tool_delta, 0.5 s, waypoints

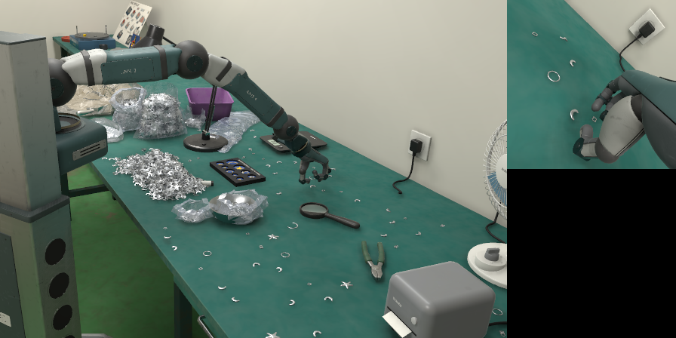R 223 696 1560, 3 100 1, 92 -4 38, 15, tips 17 26 106, 17 68 108, 7 43 74. Base. Camera 715, 2 39 92, 100 -5 0

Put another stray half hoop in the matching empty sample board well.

R515506523500500498500t500500500i500500500m500500499 B500500500
